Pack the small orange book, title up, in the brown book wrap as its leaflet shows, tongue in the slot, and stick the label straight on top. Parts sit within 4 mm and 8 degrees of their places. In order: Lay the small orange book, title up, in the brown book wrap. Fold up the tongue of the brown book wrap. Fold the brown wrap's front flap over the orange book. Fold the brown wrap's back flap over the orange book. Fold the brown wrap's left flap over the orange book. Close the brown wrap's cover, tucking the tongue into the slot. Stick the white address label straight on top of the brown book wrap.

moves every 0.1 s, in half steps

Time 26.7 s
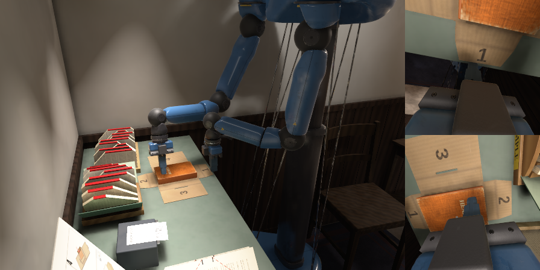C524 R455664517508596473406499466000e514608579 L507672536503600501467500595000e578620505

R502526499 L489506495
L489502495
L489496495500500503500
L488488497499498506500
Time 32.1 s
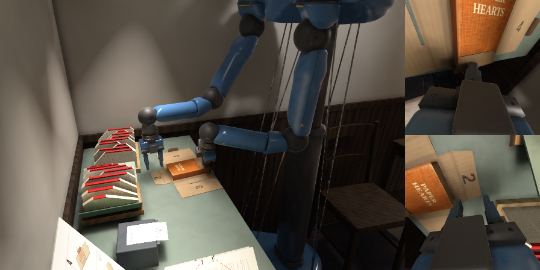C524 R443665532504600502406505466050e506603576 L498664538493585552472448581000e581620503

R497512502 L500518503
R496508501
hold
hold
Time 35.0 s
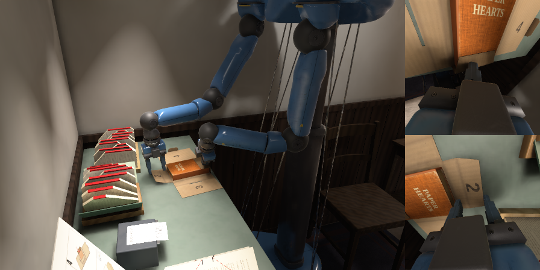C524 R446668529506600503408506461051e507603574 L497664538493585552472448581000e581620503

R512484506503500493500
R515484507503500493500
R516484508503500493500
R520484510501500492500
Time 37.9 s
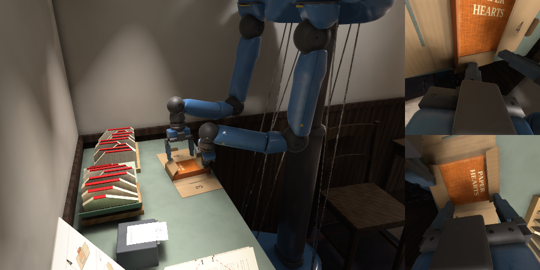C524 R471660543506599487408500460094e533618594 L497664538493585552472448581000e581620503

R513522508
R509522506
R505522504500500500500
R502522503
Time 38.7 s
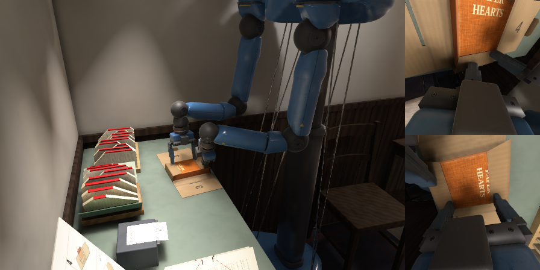C524 R474665544505599486408499460094e536618596 L498663537493585552472448581000e581620503

L493486443488496497500
L481490420476496495500
L475500404469496495500
L473506394466494495500
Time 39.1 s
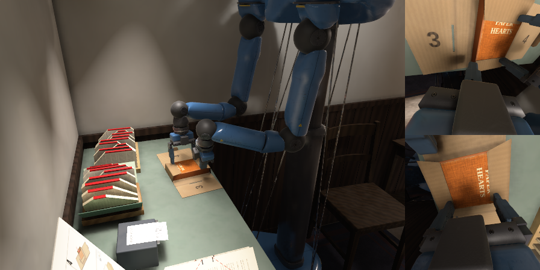C524 R474665544505599487408500460094e536618596 L495661521494592539469462587000e577620503

L473510391465494493500
L472514392464494491500
L472522397465494493500
L475526404469494495500
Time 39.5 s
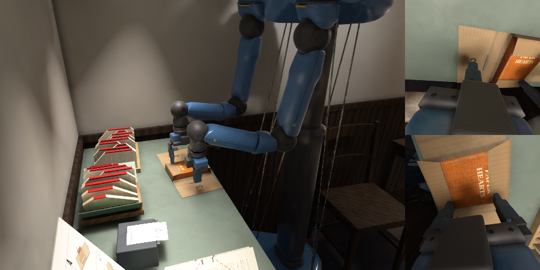C524 R474665544505599487408500460094e536618596 L490663497498599514463486592000e569619501

L482522424475496496500
L485516445480496497500
L491510470489498498500
hold
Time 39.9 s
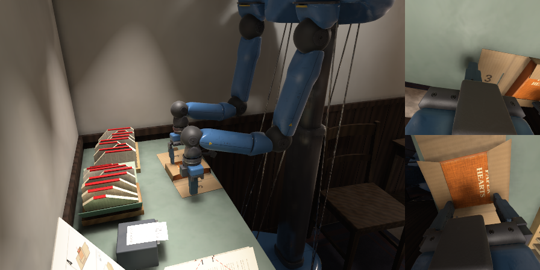C524 R474665544505599487408500460094e536618596 L487666485500600501460499592000e565618499

L497504500
hold
L498506501
L498514504496500501500
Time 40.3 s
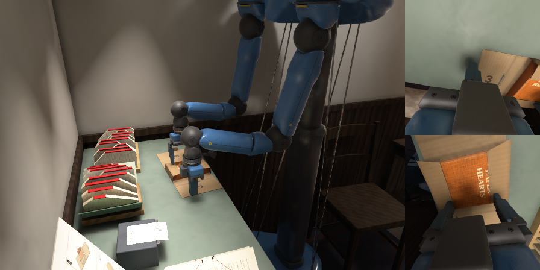C524 R474665544505599487408500460094e536618596 L487667485500600500460500592000e565618499

L497524507493500497500
L496526505
L495522504
L495518504
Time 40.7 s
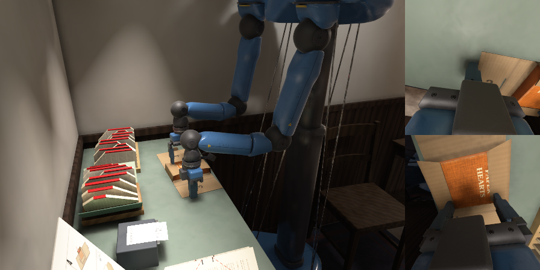C524 R474665544505599487408500460094e536618596 L487672486502600497460503592000e564618500

L496514505
L496510505498500501500
L495510506
L496510508
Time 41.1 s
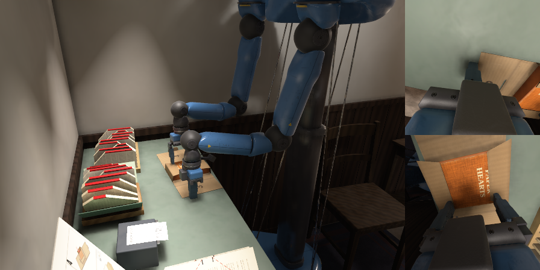C524 R474665544505599487408500460094e536618596 L487672486501600496460504592000e564618500

L494510509
L494508509
L496506508503500500500
L495500506
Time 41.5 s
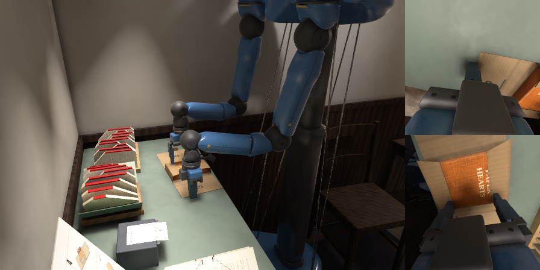C524 R474665544505599487408500460094e536618596 L486672487501600496460504592000e564618500

L496494508504500502500
L496486508507500503500
L496482508510500503500
L494480509512500506500
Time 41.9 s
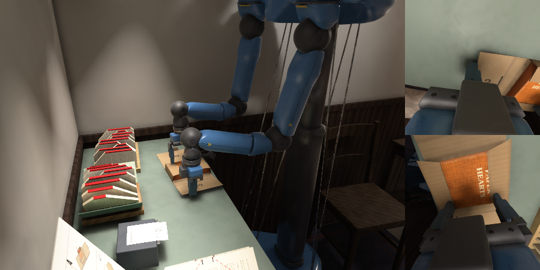C524 R474665544505599487408500460094e536618596 L486668487499600501460499592000e565618500

L495480511511500509500
L494476512513500511500
L493474515515500511500
L491474519519500513500
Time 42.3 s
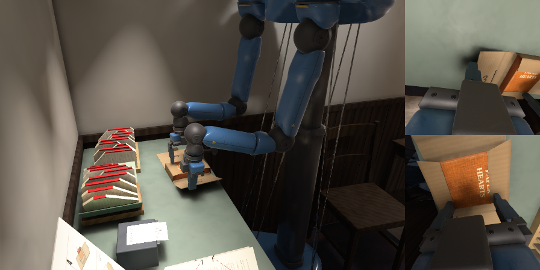C524 R474665544505599487408500460094e536618596 L486663489492599509460489591000e567618500

L491474521523498515500
L489474525527498517500
L487474529528498519500
L485476531531498519500
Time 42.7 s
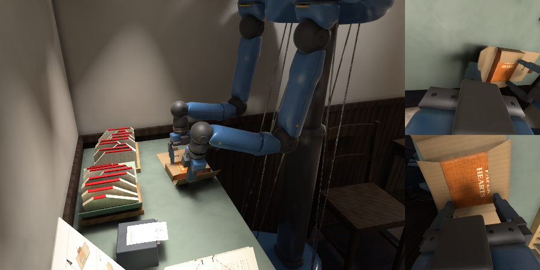C524 R474665544505599487408500460094e536618596 L484656493480594526462467587000e570619499

L485482531531498519500
L485490531527498517500
L486504528522498514500
L488526524515500507500
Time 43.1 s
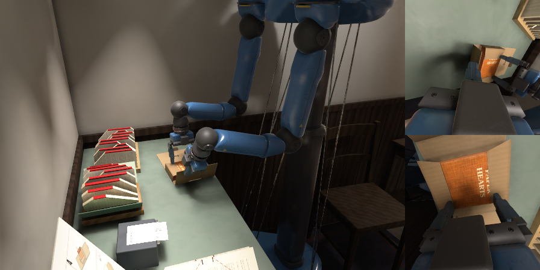C524 R474665544505599487408500460094e536618596 L480654500467583545467445577000e574619500

L491544521508500501500
L490550520504502499500
L490550520
L490532520
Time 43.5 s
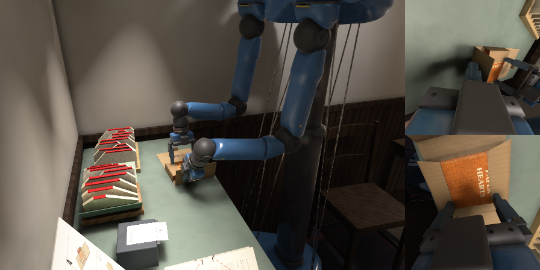C524 R474665544505599487408500460094e536618596 L479663504468581548468443575000e574619500

L490512520
L490496520499500498500
L490484520
L488480524500502497500
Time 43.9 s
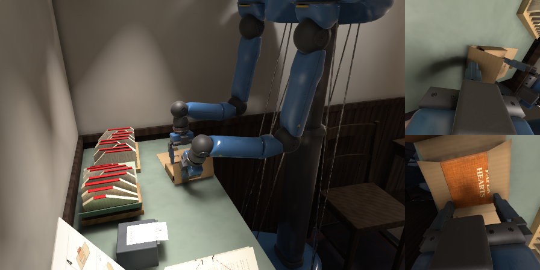C524 R474665544505599487408500460094e536618596 L477662508468582548467443576000e573619500

L484484529501502494500
L483490535501504494500
L483494537504504495500
L481502536509504499500
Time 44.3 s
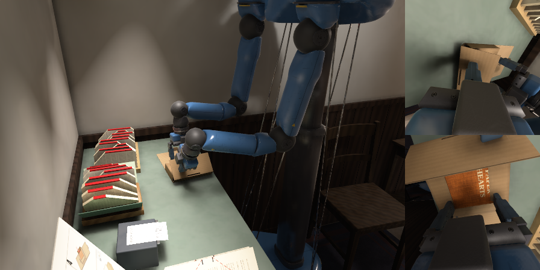C524 R474665544505599487408500460094e536618596 L474659516473583549467444576000e568619500

L483510532516504501500
L488514524520504503500
L491516514522504504500
L494516509518502504500
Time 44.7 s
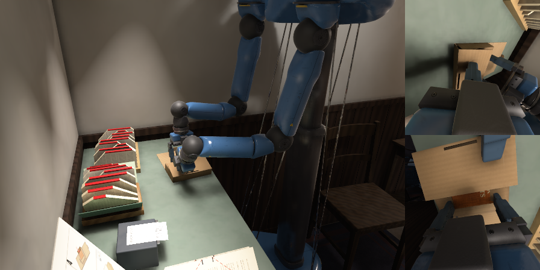C524 R474665544505599487408500460094e536618596 L472661521473574561471433568000e566618500

L496516505512500503500
L500520503507500503500
L501520504
L502518503
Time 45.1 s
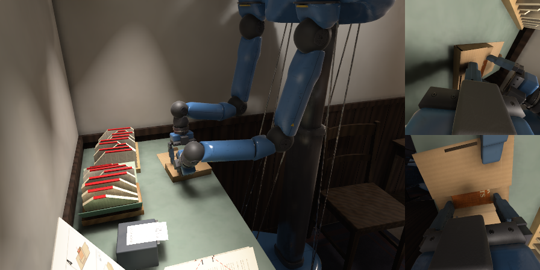C524 R474665544505599487408500460094e536618596 L471663522471569566473428564000e566618499

hold
hold
R497500507
R494484512500504497500
R485482516500514497500
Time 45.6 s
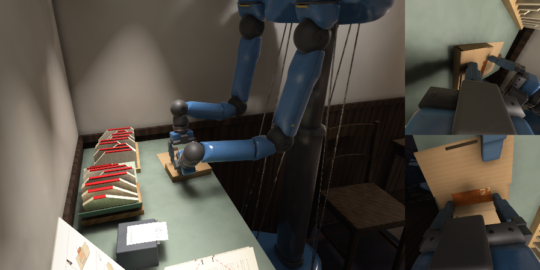C524 R474663545506599487408501461094e536618596 L471663522471569566473428564000e566618499

R477488519502524499500
R473496524503532498500
R473502527503536498500
R471504528503536498500
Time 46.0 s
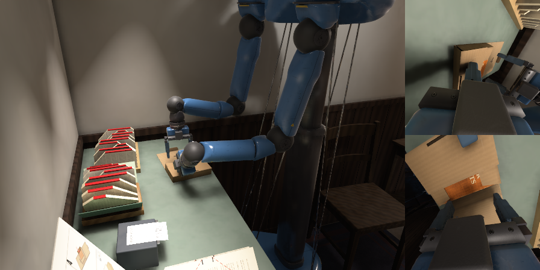C524 R469661550505599487401503483094e534618596 L471663522471569566473428564000e566618499

R471504528503536498500
R471502528502536496500
R471502528502536496500
R471504528505536496500
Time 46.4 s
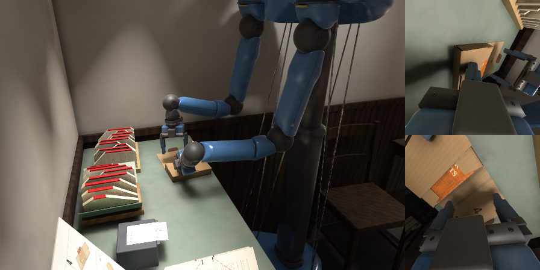C524 R463661556504599488400505508094e531618597 L471663522471569566473428564000e566618499

R473504527505536496500
R474504526503538498500
R476506522503538498500
R480506520503536498500
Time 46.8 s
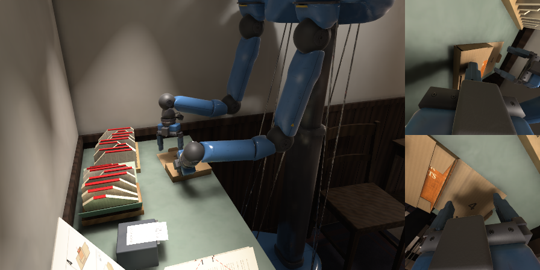C524 R458661562503599490407507536094e528617597 L471663522471569566473428564000e566618499

R483506517503536498500
R486508515503536498500
R488508511503536498500
R489508508503536498500
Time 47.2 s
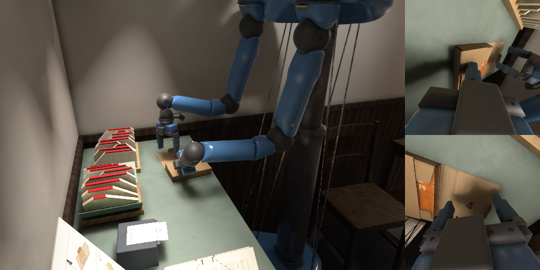C524 R454662566502600492423507564094e527617597 L471663522471569566473428564000e566618499

R489508508502536496500
R490508510502536496500
R490508510503536498500
R491508509503534498500
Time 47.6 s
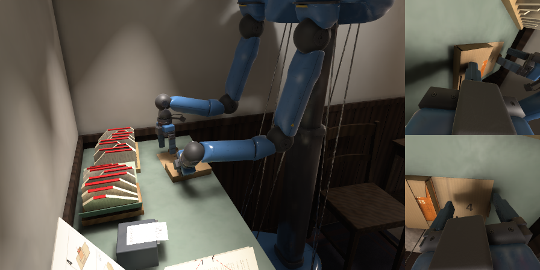C524 R452663568502600493444507583094e526616597 L471663522471569566473428564000e566618499

R492508506503528498500
R494506505503520498500
R495506504502514499500
R497504502500508500500
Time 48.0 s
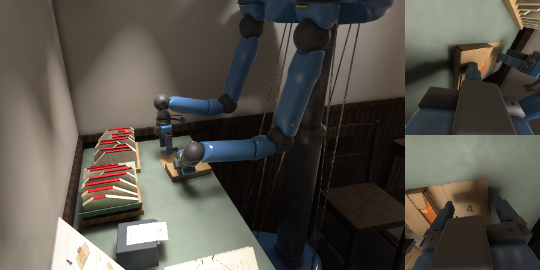C524 R451664569503600495459506591094e525616597 L471663522471569566473428564000e566618499

hold
hold
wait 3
R498504497
hold
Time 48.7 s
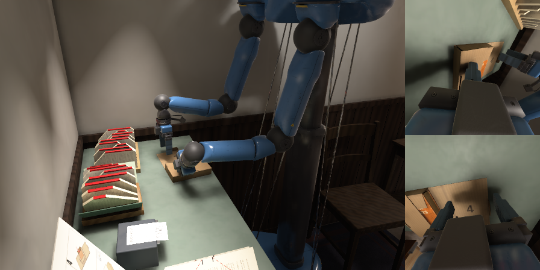C524 R451664569502600494460506592094e525616597 L471663522471569566473428564000e566618499

hold
hold
R498522501
R498540501
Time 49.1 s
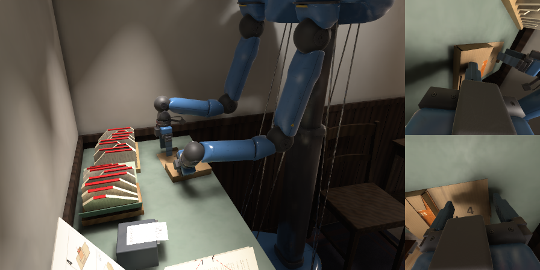C524 R451667569502600494460506592094e525616597 L471663522471569566473428564000e566618499

R499538498
R499526496
R499518496
R499514496
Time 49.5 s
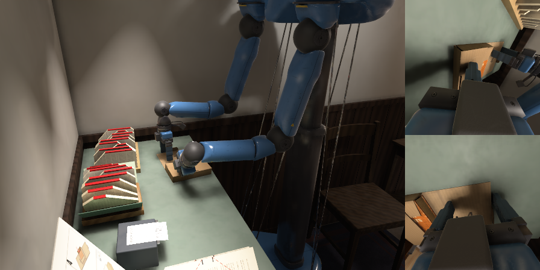C524 R451671568502600494460506592094e525616597 L471663522471569566473428564000e566618499

R501510494
R501510494
R503508493
R503508490498500497500
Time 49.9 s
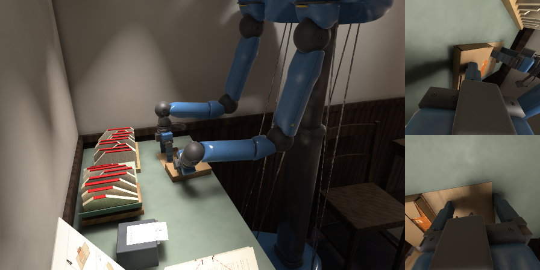C524 R451671567502600495460505592094e525616597 L471663522471569566473428564000e566618499

hold
R501506494
R502500496
R502492496496500498500
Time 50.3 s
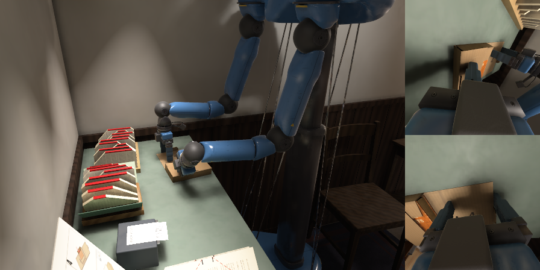C524 R452671567502600495461505592094e525616597 L471663522471569566473428564000e566618499

R502484496494500499500
R502480496493500497500
R501478494492500499500
R503476493490500500500
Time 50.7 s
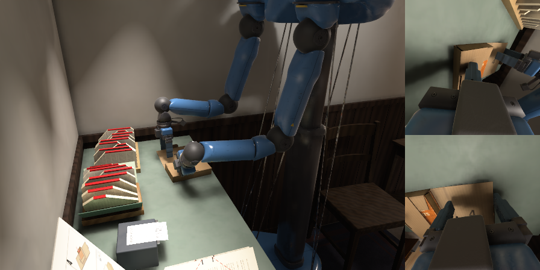C524 R452666567503600491461509592094e525616597 L471663522471569566473428564000e566618499

R501470492487500499500
R503468490484500499500
R503466490482502498500
R505466489479502498500
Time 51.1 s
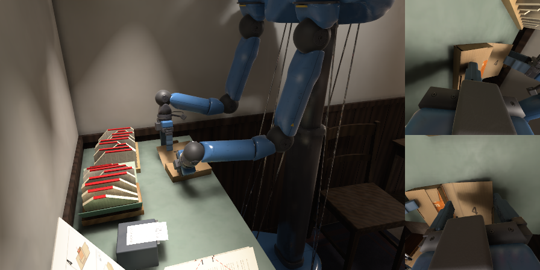C524 R452658565503598479462521590094e526616599 L471663522471569566473428564000e566618499

R505462486474502499500
R505458484472502498500
R506456481470502497500
R506456478468504496500
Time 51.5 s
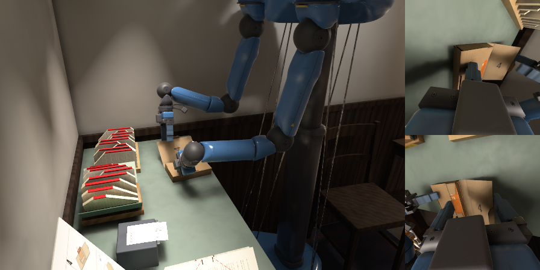C524 R454648562504591458464540584094e527617601 L471663522471569566473428564000e566618499

R508462477468504496500
R508470474469504495500
R511494470478502494500
R513520466486500495500
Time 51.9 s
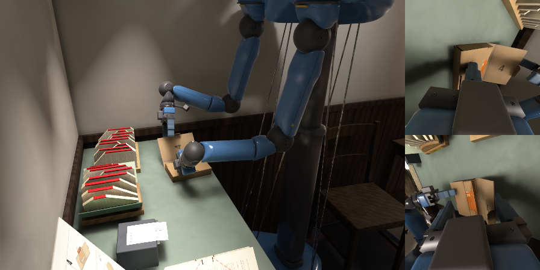C524 R456643557505581442467556576094e529617602 L471663522471569566473428564000e566618499

R513536463492500496500
R514544461496498495500
R514536461499498496500
R512518462502498499500
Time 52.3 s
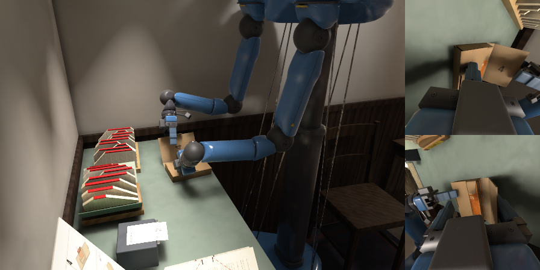C524 R460650548509580440468559574094e531618601 L471663522471569566473428564000e566618499

R511504465503500500500
R513494466504500502500
R513492466504500502500
R513494463503500500500
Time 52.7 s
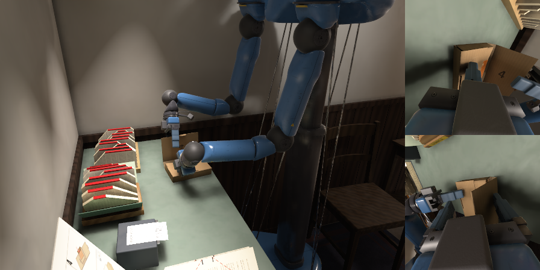C524 R463648540507582443467556576094e532618600 L471663522471569566473428564000e566618499

R515498462503500500500
R515500462502498499500
R515506462503496493500
R513512463505494489500
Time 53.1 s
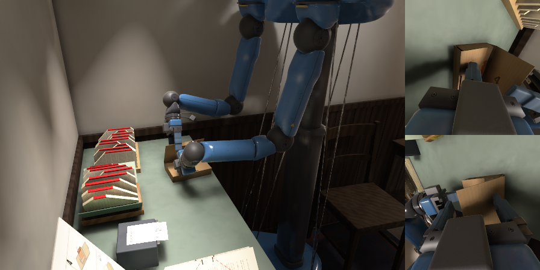C524 R467648532511583445467555577094e532618597 L471663522471569566473428564000e566618499

R511520470506492488500
R505528479506492488500
R500532490506492491500
R500528497506494495500
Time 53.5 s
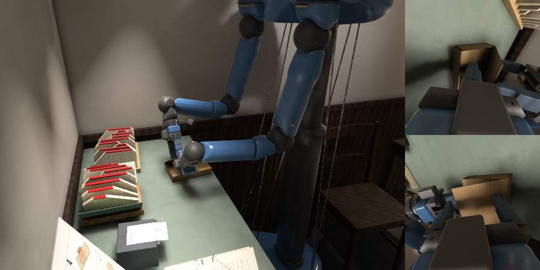C524 R469653528520585451466553578093e527616594 L471663522471569566473428564000e566618499

R500520500505498496500
hold
hold
R498506501500500500500
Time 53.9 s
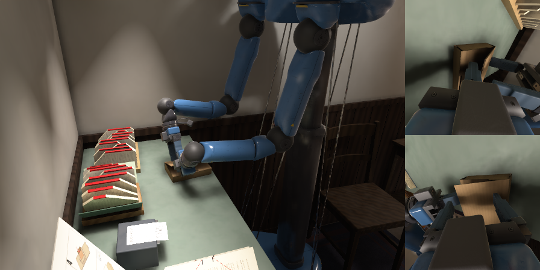C524 R469654528521585452466552578093e526616593 L471663522471569566473428563000e566618499

hold
R498508501
R497510502
L503506498
R498510501 L505498489
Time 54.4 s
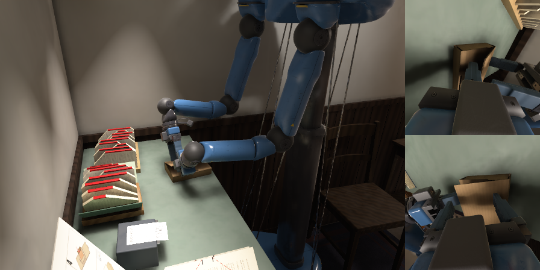C524 R468654528521585452466552578093e526616593 L471663522471569566473428564000e566618499

R498512501 L508494477495500496500
R499512498 L513496466492500496500
L518502453488500494500
L521510448484500492500
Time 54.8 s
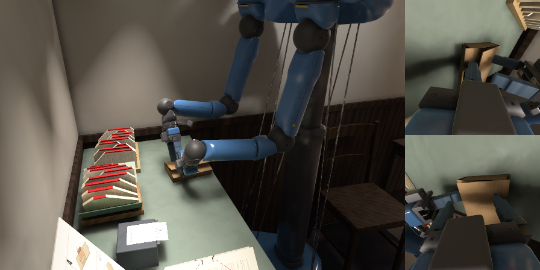C524 R468655528521586453466552579093e526616593 L474661515473573562471432567000e567618499

L514526461480500492500
L504538482479500491500
L497530502484500492500
L492518516490500497500
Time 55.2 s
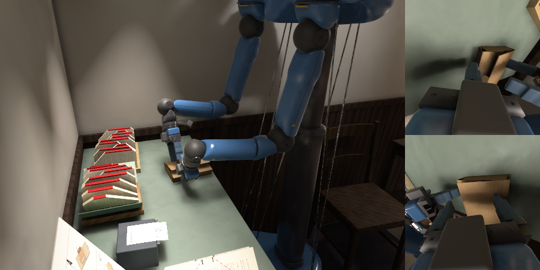C524 R468655528521586453466552579093e526616593 L476667510478583551467444576000e567618499

L490508520
L492502520
L495502514
hold
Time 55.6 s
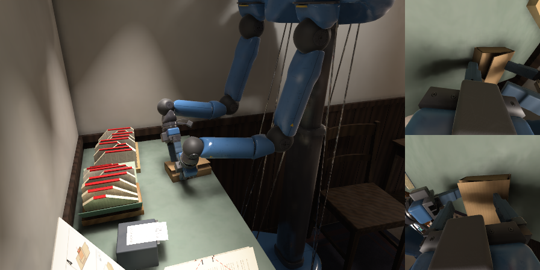C524 R468655528521586453466552579093e526616593 L475667513478584550467446577000e566618500

hold
hold
hold
hold
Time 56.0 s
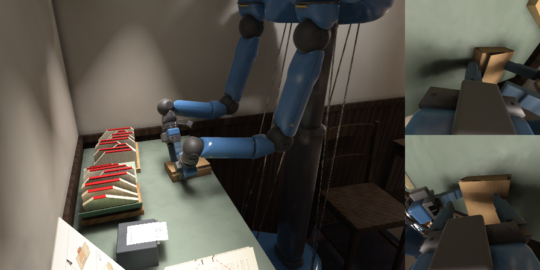C524 R468655528521585453466552579093e526616593 L475667513478584550467446577000e566618500

hold
L498504504
R500506500
L498504504
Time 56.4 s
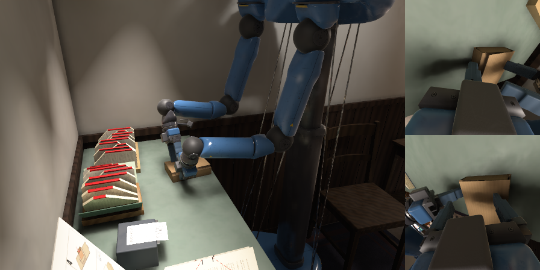C524 R468656528521585453466552579093e526616593 L475667514478584550467446577000e566618500

R500506497 L498504504
L498504504
R500508500
R498510501
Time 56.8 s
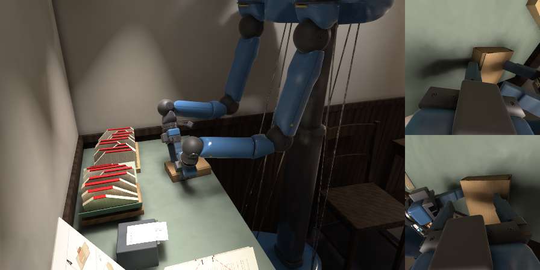C524 R469656528521585453466552579093e526616593 L474667514478584550467446577000e566618500

R500512500
hold
hold
R500498500 L503500490
R500484500 L508492480
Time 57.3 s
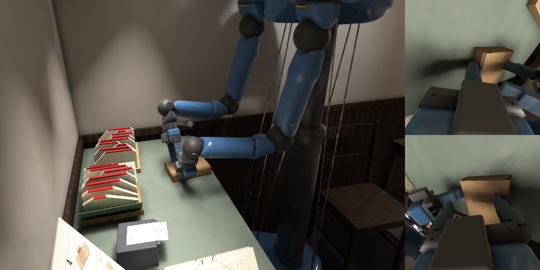C524 R469656528521586453466552579094e526616593 L475667513478584550467446577000e566618500

R498468501 L510474476
R500460500 L512460479
R502464499 L510458483
R502474499 L507464485
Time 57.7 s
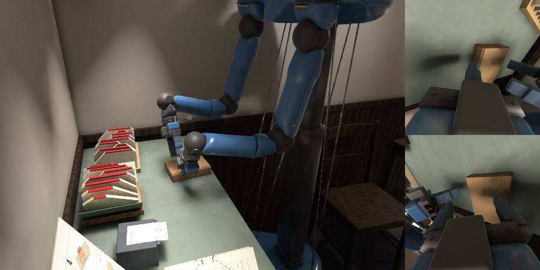C524 R469648528521585452466552578094e525616592 L477659508478584550467445577000e567618499

R500486500 L501478492
hold
hold
hold
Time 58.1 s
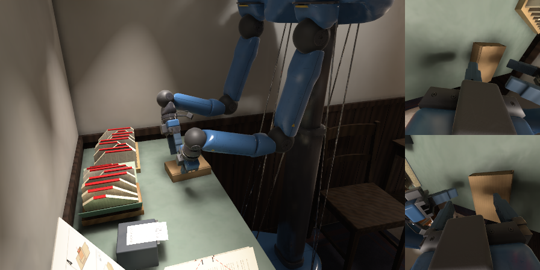C524 R468646528521585452466552578094e525615592 L477656507478584550467445577000e567618498

hold
hold
L503502500
R503502500 L506502501
